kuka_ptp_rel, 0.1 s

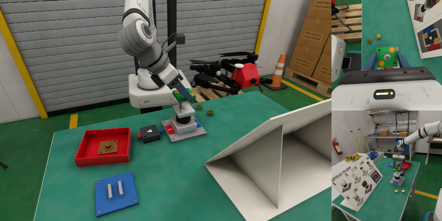R joints 8 18 102 37 75 58, 536 67 152, -9 60 -79, 99 15 0, 57. Torso joints 399. Camera 1066 -76 445, -82 13 -55, 17 99 -3

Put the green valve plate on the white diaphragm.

PTP_REL {A1 -0.02, A2 0.21, A3 0.10, A4 0.06, A5 -0.25, A6 -0.17}
GRIP(48.0)
